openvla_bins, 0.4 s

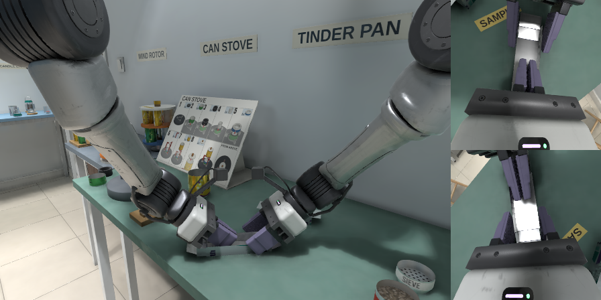R 59 181 554, -76 64 13, -7 -28 96, 44. L 3 183 550, 77 59 23, 7 28 -96, 4. Base. Camera 351, -1 -96 -28

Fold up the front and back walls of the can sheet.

128 127 128 128 128 128 105 128 128 128 128 128 128 19 128 128 128
